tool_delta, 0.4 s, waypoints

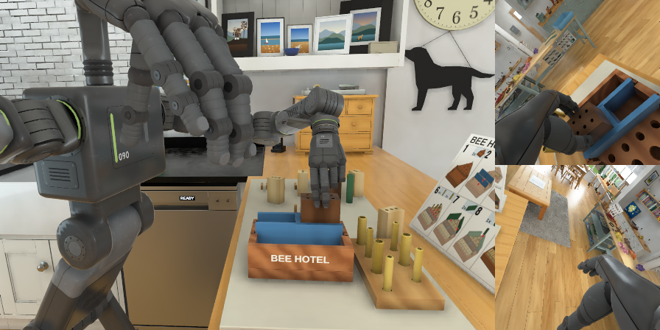R -55 39 266, 0 100 0, 84 0 -54, 96, tips 15 -12 123, 21 106 124, 4 106 125, -13 107 122, -28 104 102. L 156 242 714, 6 100 -1, 22 0 98, 42, tips 20 -22 126, 21 -79 126, 3 -78 128, -10 -40 66, -22 -39 60. Base. Camera 404, -1 23 97, 100 2 0

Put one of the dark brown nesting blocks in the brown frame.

R500500500 L500500511500500500485t500464489i500516498m501516496r500499500l500500500 B500500500
